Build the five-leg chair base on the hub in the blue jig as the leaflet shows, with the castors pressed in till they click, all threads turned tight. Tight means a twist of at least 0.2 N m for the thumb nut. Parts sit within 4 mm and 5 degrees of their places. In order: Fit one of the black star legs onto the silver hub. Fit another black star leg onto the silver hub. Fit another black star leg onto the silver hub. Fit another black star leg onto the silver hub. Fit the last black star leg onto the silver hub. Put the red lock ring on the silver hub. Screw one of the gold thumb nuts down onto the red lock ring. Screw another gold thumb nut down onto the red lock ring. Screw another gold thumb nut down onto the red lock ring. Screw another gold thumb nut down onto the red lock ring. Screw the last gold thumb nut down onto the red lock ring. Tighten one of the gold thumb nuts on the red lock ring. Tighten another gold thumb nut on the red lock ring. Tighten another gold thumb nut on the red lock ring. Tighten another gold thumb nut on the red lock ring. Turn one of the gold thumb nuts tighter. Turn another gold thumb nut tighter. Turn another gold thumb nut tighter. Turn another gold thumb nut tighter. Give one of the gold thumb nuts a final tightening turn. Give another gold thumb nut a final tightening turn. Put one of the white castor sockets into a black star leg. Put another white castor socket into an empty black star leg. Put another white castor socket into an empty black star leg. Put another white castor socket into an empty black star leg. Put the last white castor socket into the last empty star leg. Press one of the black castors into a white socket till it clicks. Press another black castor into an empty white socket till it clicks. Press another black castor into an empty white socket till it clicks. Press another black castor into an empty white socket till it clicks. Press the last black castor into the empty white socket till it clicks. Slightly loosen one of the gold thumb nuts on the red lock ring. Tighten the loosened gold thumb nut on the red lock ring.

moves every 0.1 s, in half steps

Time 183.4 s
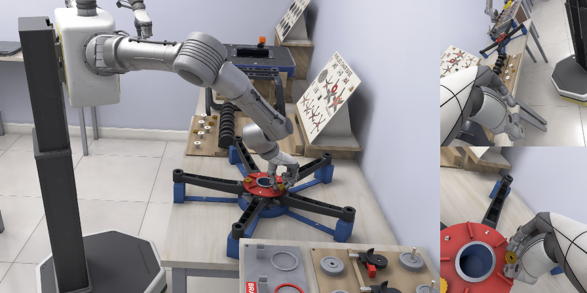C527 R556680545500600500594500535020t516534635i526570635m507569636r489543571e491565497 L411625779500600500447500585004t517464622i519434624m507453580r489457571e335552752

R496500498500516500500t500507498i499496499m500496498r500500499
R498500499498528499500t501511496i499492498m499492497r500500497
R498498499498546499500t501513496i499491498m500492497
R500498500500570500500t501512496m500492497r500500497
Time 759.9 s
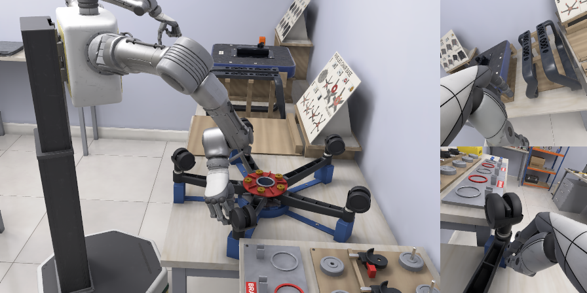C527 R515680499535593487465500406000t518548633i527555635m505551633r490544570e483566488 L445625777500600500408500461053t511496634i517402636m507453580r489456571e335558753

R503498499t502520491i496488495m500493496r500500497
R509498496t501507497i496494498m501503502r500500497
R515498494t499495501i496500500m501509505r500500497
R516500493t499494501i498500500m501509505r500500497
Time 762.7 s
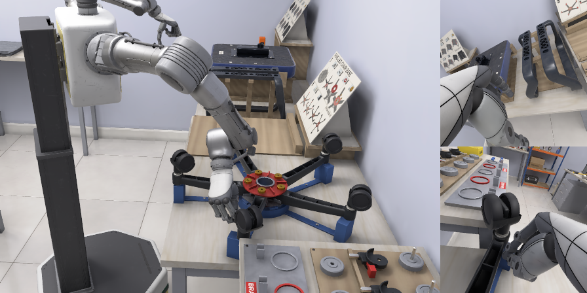C527 R518680497534593487465500406000t519549629i527553635m506543629r489546562e483566488 L445625778500600500408500461053t511496634i517402636m507453580r489456571e336558754

R515500497t498491502i501506502m501511505
Rt499493502m501510505r499500500
R517502494r500499502
R517502494r500499503
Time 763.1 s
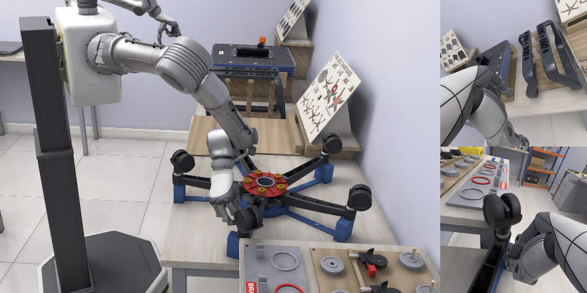C527 R519680497535593487465500406000t517542630i525551635m506552634r489546562e483566488 L445625778500600500408500461053t511496634i517402636m507453580r489456571e336558754

Rr500499503
hold
Rr500499502
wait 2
R512500500
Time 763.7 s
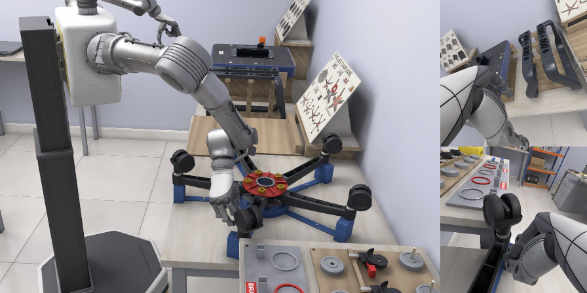C527 R519680497535593487465500406000t517541631i525551635m507553634r489544565e483566488 L445625778500600500408500461053t511496634i517402636m507453580r489456571e336558754

R506500501
R502502501
R496500503
R494500503t500501500
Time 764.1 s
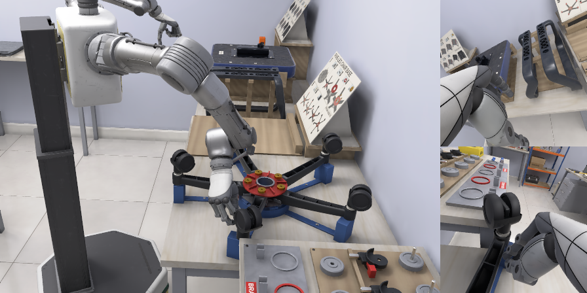C527 R518680498535593487465500406000t517541631i527553635m507553634r489544565e483566488 L445625778500600500408500461053t511496634i517402636m507453580r489456571e336558753

R490500501t503515495i500498499m499494497
Rt506529488i497490495m499487493r500500499
Rt507534482i495487492m498484490r500501498
Rt505524488i496491495m500490494r500501497
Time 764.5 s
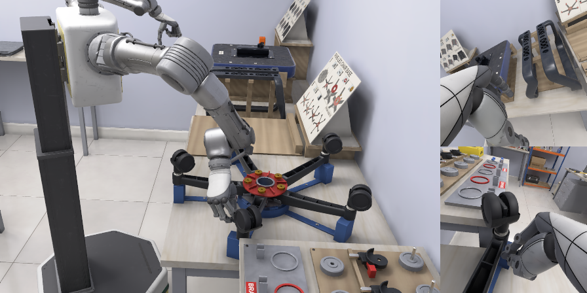C527 R517680498536593487466500406000t520554628i530553635m505541628r489545564e483566488 L445625777500600500408500461053t511496634i517402636m507453580r489456571e335558753

Rt503512494i496495498m501500500r500501497
R499496502t501503498i496496499m501506504
R497484510t499495500i498501500m501512505r500499501
R495468518t496480503i500512502m502520506r500499506
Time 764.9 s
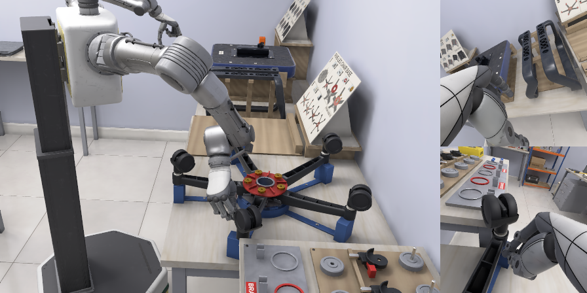C527 R517678500536593487466500406000t519552627i529557636m506545629r489545562e482565488 L445625777500600500408500461053t511496634i517402636m507453580r489456571e335558753

R494456527502498501500t495470504i502519503m502523506r500498509
R501454535501494503500t495472504i501519502m501523505
R516470545502484508500t497484502i500513501m499515502r500499504
R531486551504476514500t499496501i498506499m499508501
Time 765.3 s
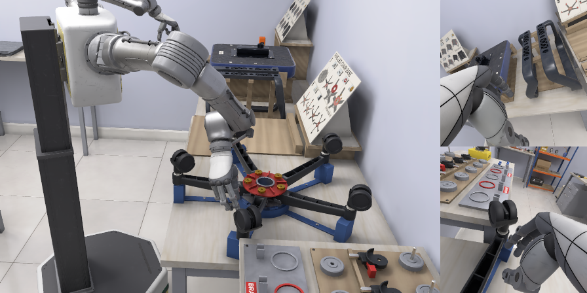C527 R519670508532594492474501404035t514524632i530578639m507572635r489543571e481563487 L445625777500600500408500461053t511496634i517402636m507453580r489456571e335558753

R540496556505470516500t500500501i498501499r500500501
R543498558504468518500t500502501i498498498
R542498560502466517500t500502501i498496498
R541498559502466517500t500502501e541502534
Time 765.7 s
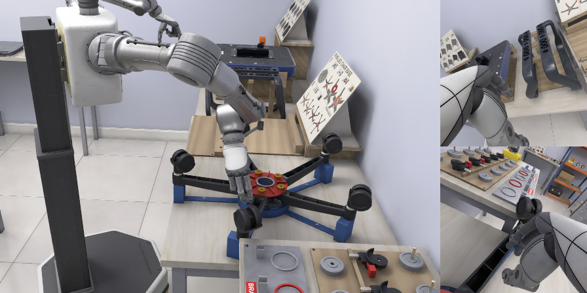C527 R527670521520598500497500400033t515525633i527576636m506573636r489543571e488564492 L445625777500600500408500461053t511496634i517402636m507453580r489456571e335558753

R541498559499466518500i499498499
R542498560499468518500t500501501
R542498560499468518500
R542500557499468515500i499500500
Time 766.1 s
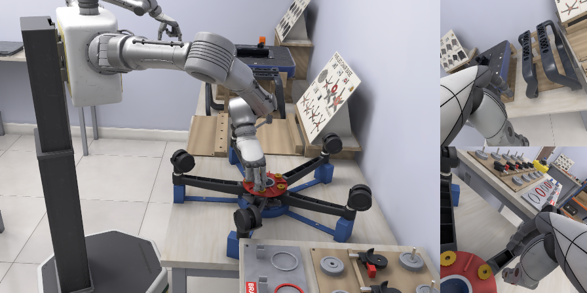C527 R536670535506600502521500402031t515526634i527574636m506573636r489543571e496565500 L445625777500600500408500461053t511496634i517402636m507453580r489456571e335558753

R533510548498474512500t500502501i499499500
R524520536497480510500t500501500
R513530518t500501500
R503534506502496501500
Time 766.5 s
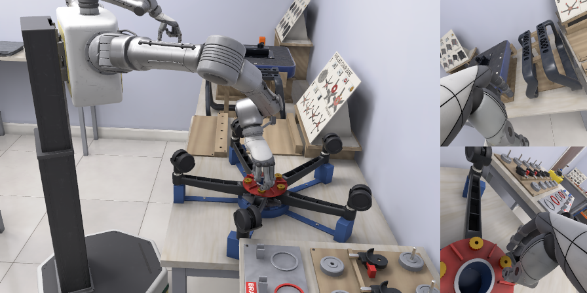C527 R541675541500600500533500406029t515528634i526573636m506573636r489543571e503568507 L445625778500600500408500461053t511496634i517402636m507453580r489456571e335558753

R498532499
R497526496
R496516498
hold
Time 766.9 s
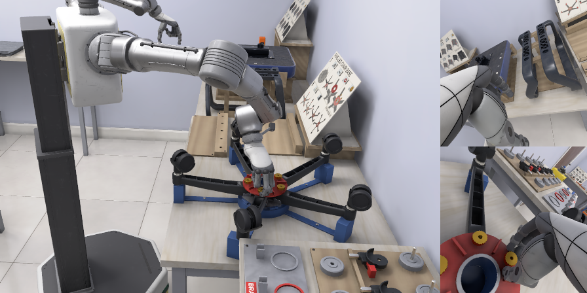C527 R541680541500600501533501406028t515529634i526573636m506573636r489543571e505571509 L445625777500600500408500461053t511496634i517402636m507453580r489456571e335558753

hold
hold
R498500499498500499500t500502501i500495500m500496500
R499498497t501506501i500491500m500493500
Rt502509500m500490500
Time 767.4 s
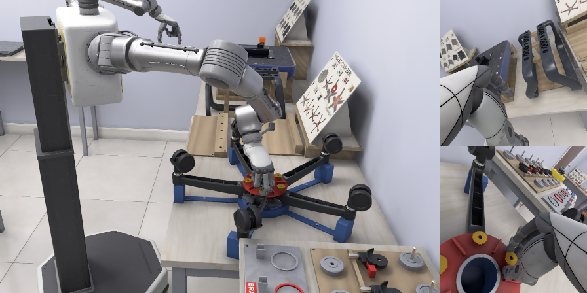C527 R541680541500600500533500406021t515532635i526568636m506569636r489543571e505571509 L445625778500600500408500461053t511496634i517402636m507453580r489456571e335558753

R498498499t501507499i500493499m500494499
R498498499t501510497i499494498m500496498
R498498499t503524491i498487495m500490494r500500497
Rt505538483i496481492m499483491
R498496499500498500500t505541480i496479491m499481490r500500497
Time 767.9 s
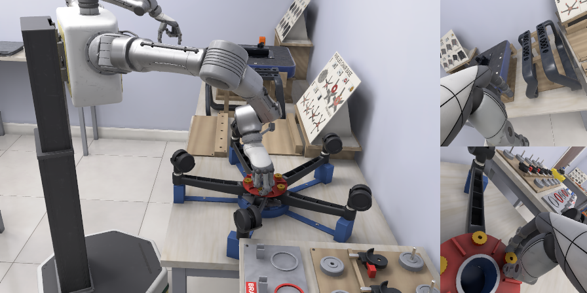C527 R541680541500600500533500406017t516533635i526566636m507567635r489543570e505571509 L445625777500600500408500461053t511496634i517402636m507453580r489456571e335558753

R498496499500488500500t505541481r500500497e501492503
R498496499500478500500t505540481r500500497
R498496499500484500500t505540481i497478491r500500497
R498496499500494500500t505540481m499482491r500501497
